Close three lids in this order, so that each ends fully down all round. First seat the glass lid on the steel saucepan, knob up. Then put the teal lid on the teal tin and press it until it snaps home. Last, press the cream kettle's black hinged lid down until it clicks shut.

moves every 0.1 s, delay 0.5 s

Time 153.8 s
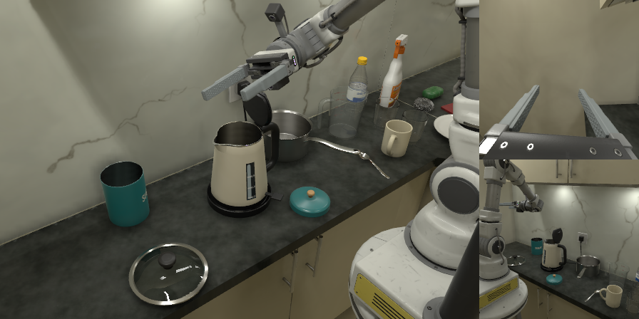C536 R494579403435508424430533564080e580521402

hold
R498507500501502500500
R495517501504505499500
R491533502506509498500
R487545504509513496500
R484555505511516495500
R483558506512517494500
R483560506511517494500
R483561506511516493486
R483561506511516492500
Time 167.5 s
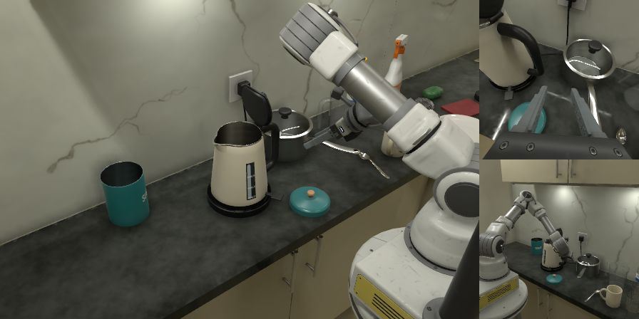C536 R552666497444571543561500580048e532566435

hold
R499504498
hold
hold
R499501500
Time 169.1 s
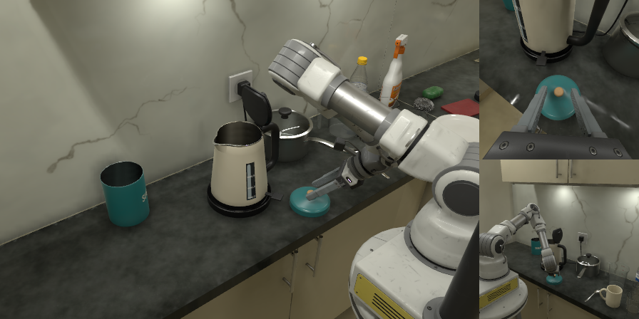C536 R549689474437572528541500591048e528585442

R500500500500500500460
R500500500500500500470
hold
hold
hold
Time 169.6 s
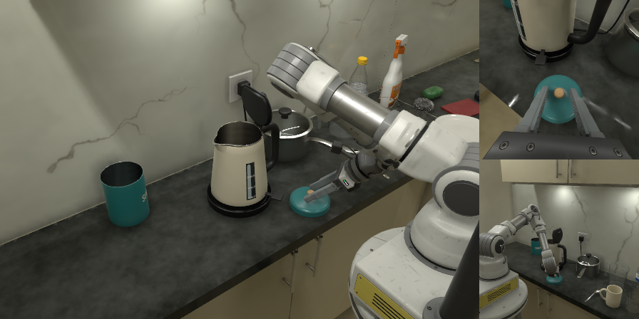C536 R548690475437572528541500591037e527586443

hold
R501496499500496500500
R501492497500491500500
R503485494500486500500
R505481490500483500500e504495502
R508477486500481500500e504495502
R509476481500479500500e505493502
R507474476499479500500e510478501
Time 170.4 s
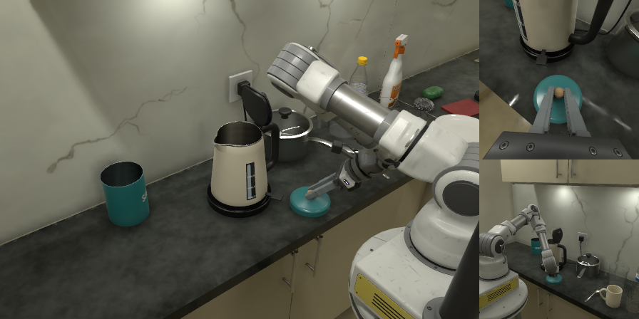C536 R548690474436572526538500592020e528586443

R504471471499479500500e510469495
R496467466500480500500e501467482
R487464462500482500500e491467467
R474464462500486500500e486465452
R465466466499490501500e486464443
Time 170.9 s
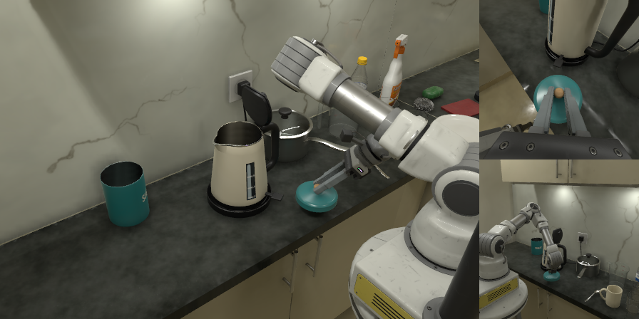C536 R551680468431572507509500600020e529583443

R457469472500494501500e488466436
R452472478e492468433
R448476483500501500500e496472433
R446478487500503500500e500477435
R444480491500505501500e503482439
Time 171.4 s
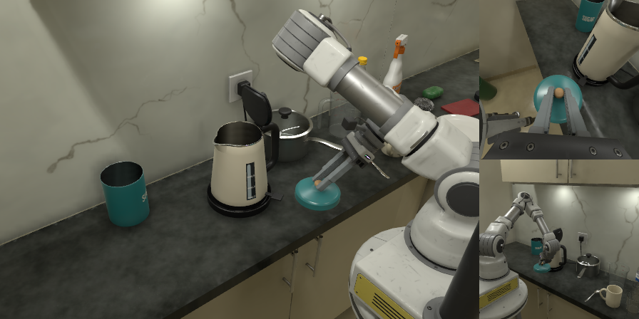C536 R546664452433573487481500598020e528568432

R444483494500506501500e505487446
R442485497500508501500e506492451
R441487500500509500500e505496457
R441490503500511500500e503500463
R441492506500512500500e501504469
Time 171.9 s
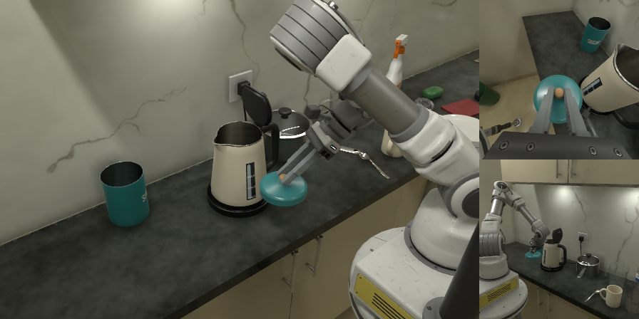C536 R522652443433573486480500598020e525553401

R441494509501513501500e497509474
R441496512501513501500e494513479
R441499515501514500500e491516483
R443502517500515500500e489519488
R444504519500517500500e486521492
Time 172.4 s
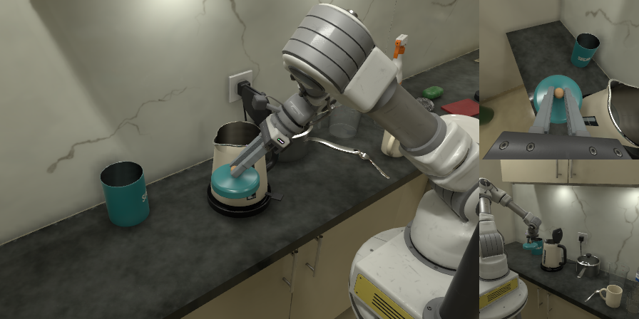C536 R494645442431573495494501600020e527550378

R445507521501517501500e484524496
R448509522501517500500e483525500
R454511522501516500500e484526504
R464510520500513500500e486523505
R475508515501510501500e490517505
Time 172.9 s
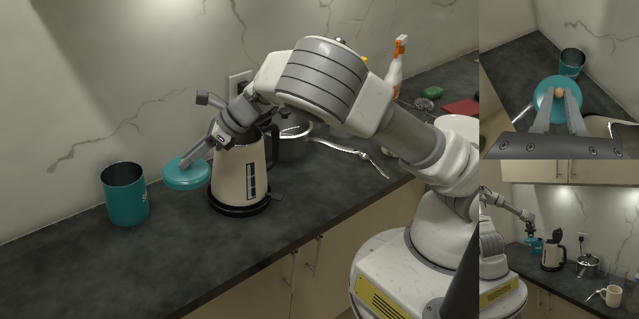C536 R466644448432573511516501599020e524556368

R487505510e494509504
Re498504502
hold
R501500500
hold
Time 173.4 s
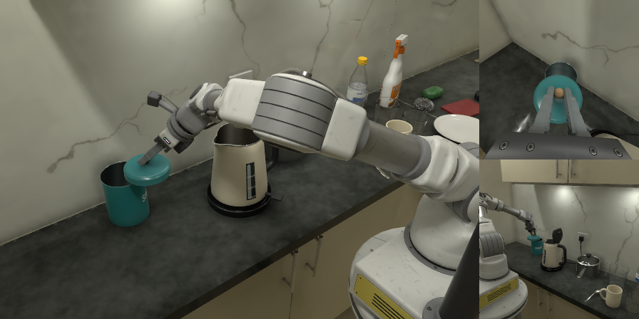C536 R444648457437572527540501592020e517567368

R495500502
R486501506500500499500
R477502511
R471503514e489516518
R471504513e489518518
R475507510e490518515
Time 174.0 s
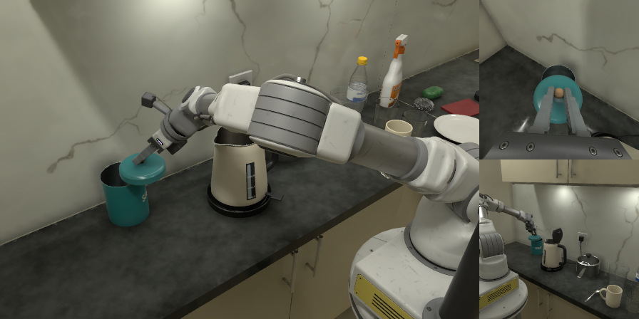C536 R442649459437572530543500590020e515569369

R483509507e493514512
R490513504e494513508
R496514502e496510505
R499513501e497508502
R500510500e497506503
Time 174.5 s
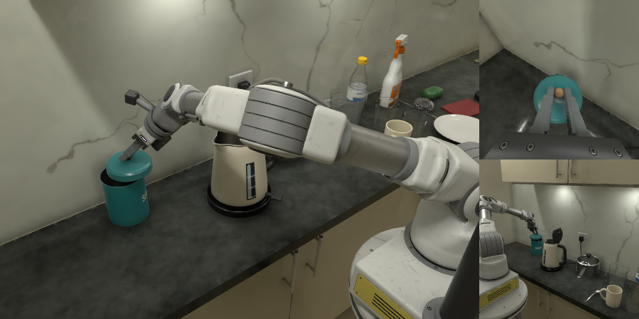C536 R431650464438573530543499590020e512575376

R500509500e498505501
R500509500e498505501
R500509500e498506501
R501509500
R501509500
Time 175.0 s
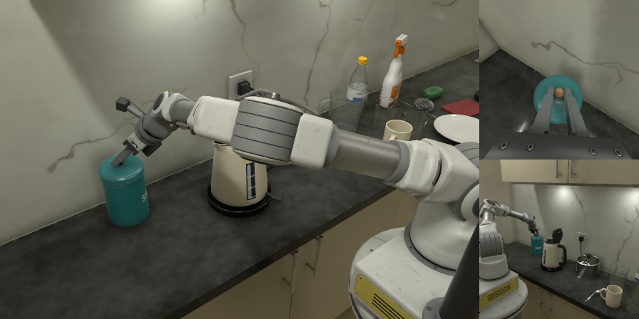C536 R426656466438572530543500590020e509580379

R501509500
R501509499499500499500
hold
hold
R501506499
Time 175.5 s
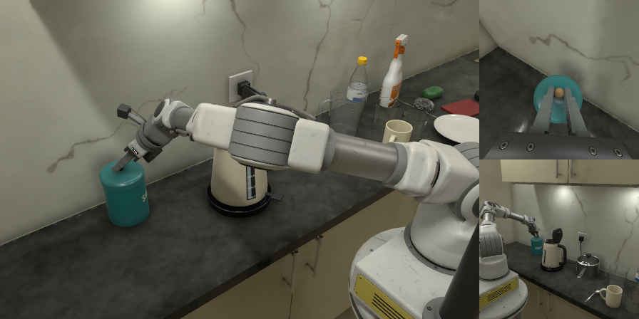C536 R426660466437572530543500590020e508583380

R501504499499500498520
hold
hold
hold
R501500499
R505491498500501501500
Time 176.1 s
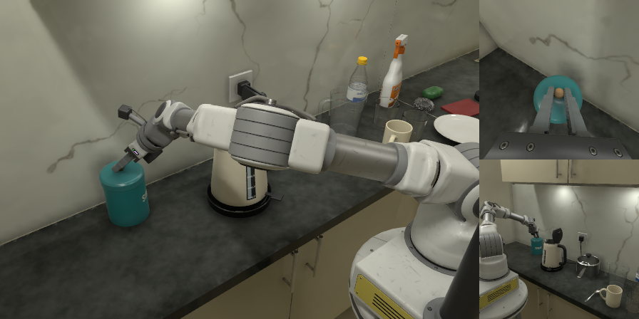C536 R426660466437571530543500590020e508583380

R511480498501503503500e506485487
R519465500502504505500e511476480
R527459502503505505500e514471479
R534456506503505505500e517468481
R539457509503506505500e518469484
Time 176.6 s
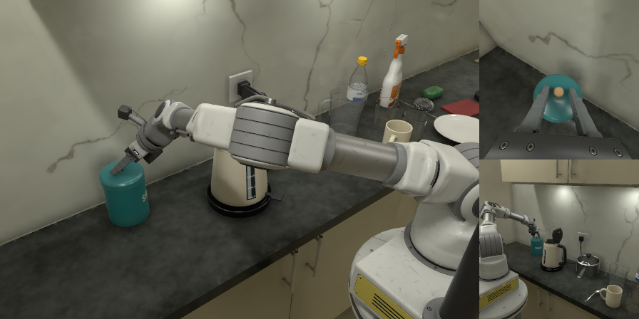C536 R427661466438572530543500590040e508583380

R541460513503506505500e517472488
R543462515503505504460e517473492
R544465517502505503500e516475496
R545467519502505503500e516476499
R545469520502505503500e515477501
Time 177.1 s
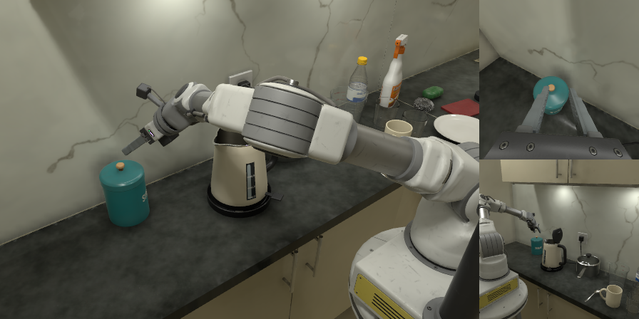C536 R438643467435566537549500587040e514572372

R547471522502505503500e515478504
R548473523501505502500e515479507
R548475523501504501500e515480509
R548476523501504501500e515480511
R550478524501505501500e515481513
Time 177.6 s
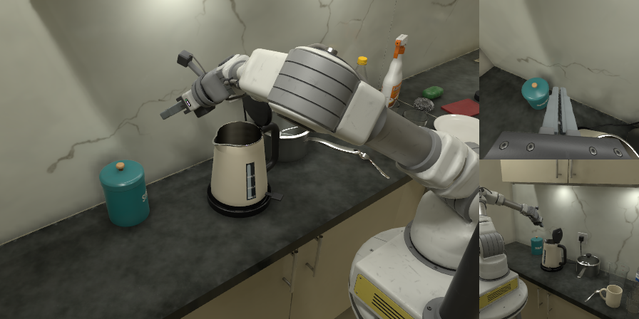C536 R459626474434560545557500582000e522559368

R550481525500505500500e514482515
R551483525500504499500e513484518
R552486525499504498500e512485521
R553492524498504498500e511487522
R553502523496505496500e509491526
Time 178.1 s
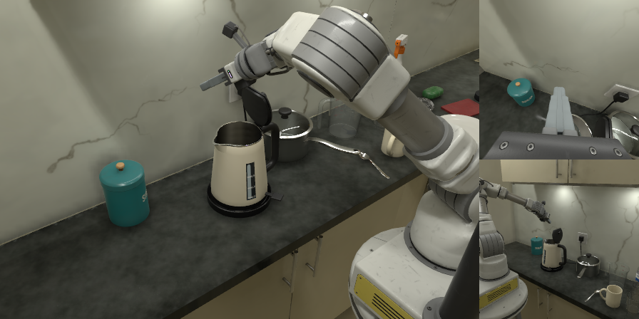C536 R482613485436557551563500578000e529549372

R551512520494505494500e505496528
R541527512492504492500e497503526
R528538504492503491500e490509521
R515539498493502492500e488511515
R506529496494501494500e490510508
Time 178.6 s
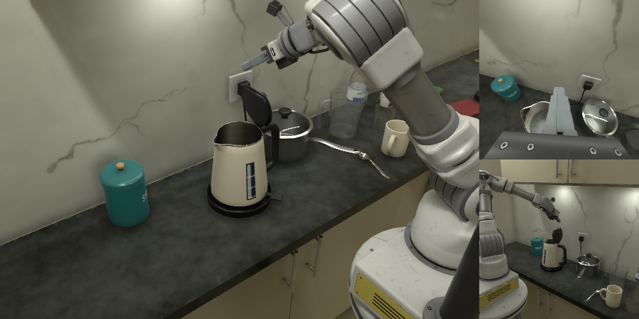C536 R507607496441559555568500573000e535541380

R502516496
R500507498
hold
hold
R493500495
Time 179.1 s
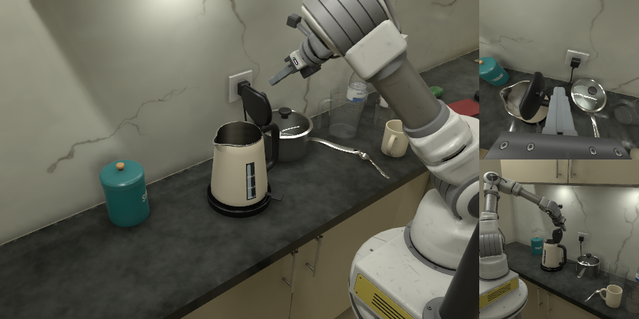C536 R522621500451571550572500570000e534542391

R486501490
R480500485
R477499483e496503477
R472500480e495505473
R468504477e494508472
R467512476
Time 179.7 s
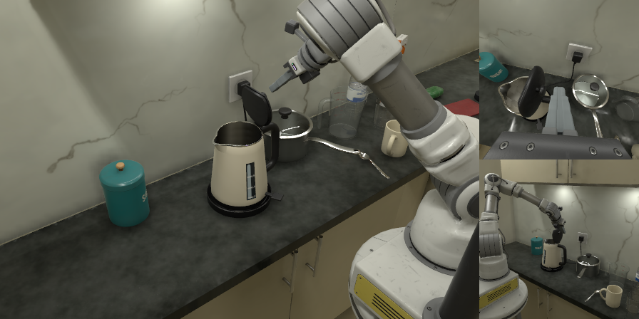C536 R522624499453573549572500570000e532544392

R470518478
R476521483
R482521487
R488519491
R491517493e490513495
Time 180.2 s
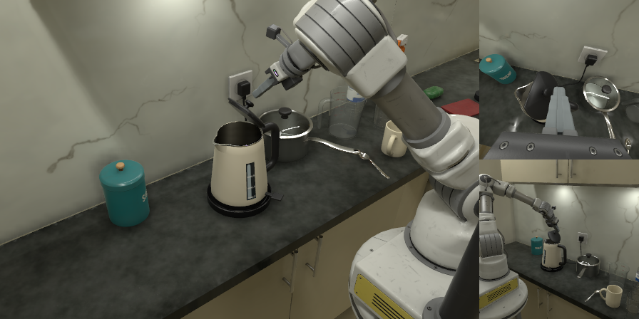C536 R510624490453573549572500570000e531545381

R495515496
R497512498
R499507500
hold
hold
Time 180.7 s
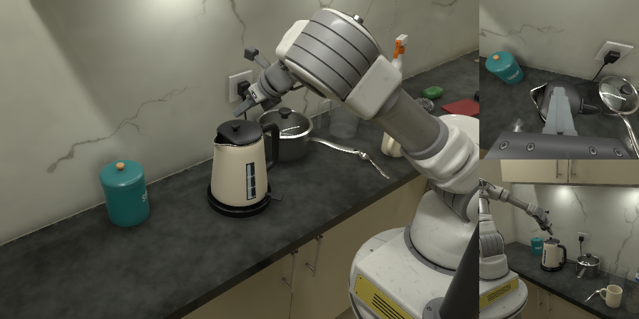C536 R499633482453573549572500569000e527551374

R501494499
R503482497500500499540
R506465493500500500540e522478487
R510455489500500500540e528474482
R513453487500500500540e530475479
